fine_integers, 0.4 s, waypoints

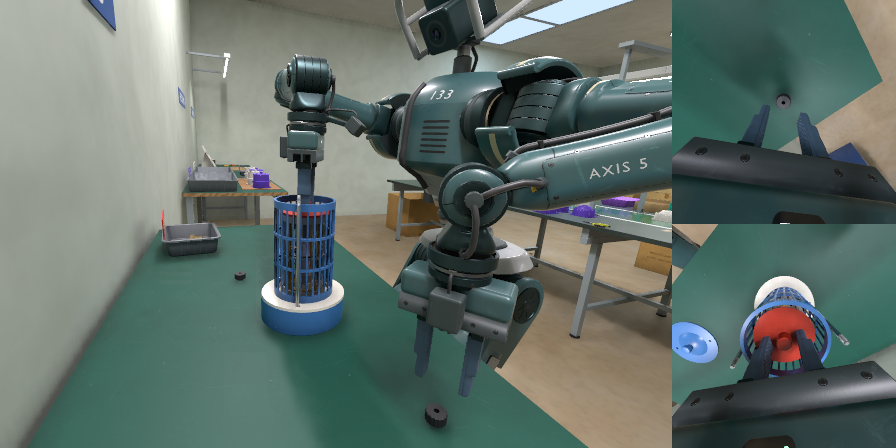R 398 73 219, 0 0 -100, 42 91 0, 34. L 312 370 70, 1 -1 -100, -57 82 -1, 40. Base. Camera 552 623 320, -35 -91 -24, -94 35 4
39773,7272,21932,6672,30649,-12,3432,31228,37009,7008,-9426,29920,-196,3964,0,0,0

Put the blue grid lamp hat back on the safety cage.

39553,6284,27034,6666,30649,-8,3432,31233,37008,7016,-9426,29918,-198,3964,-5,-13,-1
